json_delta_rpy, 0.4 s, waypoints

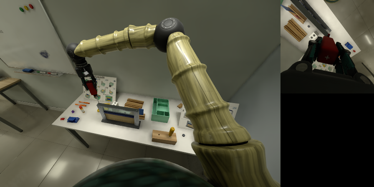R 711 260 427, 0 0 -100, -18 98 0, 42. Base. Camera 134 -11 826, 74 -10 -66, -14 -99 0

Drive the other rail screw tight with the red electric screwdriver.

{"arm": {"position": {"x": -0.7, "y": -0.1, "z": -8.7}, "rotation": {"roll": 0.5, "pitch": -0.1, "yaw": 0.0}, "grip": 0.29}}
